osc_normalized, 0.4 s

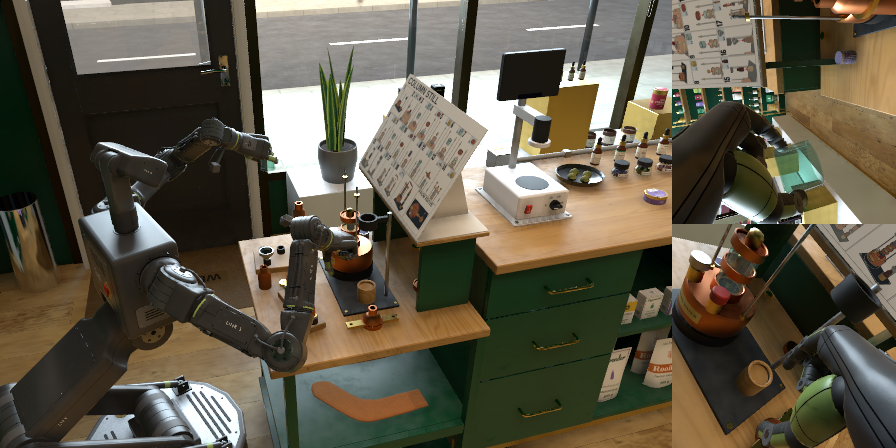R 479 -312 175, 17 3 -98, 97 18 17, 40, tips 15 9 124, 15 85 125, 6 43 74, -10 40 66, -22 40 60. L 538 161 299, 62 43 -66, -59 81 -3, 28, tips 15 -17 124, 15 -75 125, 7 -45 63, -10 -43 56, -22 -42 51. Base. Camera -321 -1377 1074, 51 70 -50, 80 -60 -1

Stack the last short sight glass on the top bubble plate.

[-0.001, -0.002, 0.000, 0.000, 0.000, 0.000, 0.16, 0.000, 0.000, 0.000, 0.000, 0.000, 0.000, 0.000, 0.000, 0.000, 0.000, 0.000, 0.000, 0.000, 0.000, 0.000, 0.095, -0.566, -0.011, 0.056, -0.064, -0.405, 0.74, 0.000, 0.000, 0.000, 0.000, 0.000, 0.000, 0.000, 0.000, 0.000, 0.000, 0.000, 0.000, 0.000, 0.000, 0.000, 0.000, 0.000, 0.000]
